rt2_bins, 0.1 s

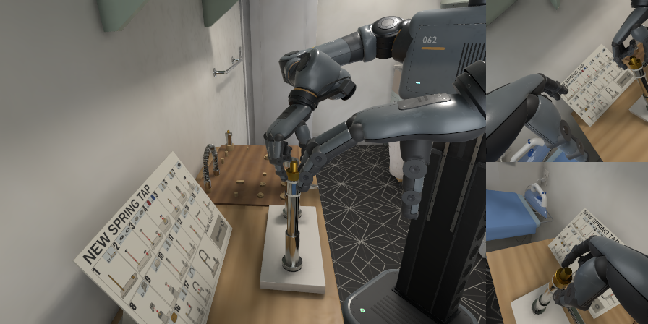R 617 -45 288, 1 22 -97, 100 -8 -1, 26, tips 17 17 123, 26 75 125, 6 44 75, -13 40 66. L 717 187 387, 15 -21 -97, -55 79 -26, 96, tips 17 13 122, 29 -106 123, 6 -107 125, -18 -107 121. Base. Camera 983 374 570, -46 -78 -42, -85 53 -6

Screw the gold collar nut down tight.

0 128 128 128 128 129 164 187 128 128 128 128 128 128 128 128 128 128 128 128 128 128 128 128 128 128 0 128 128 128 128 128 128 128 128 128 128 128 128 128 128 128
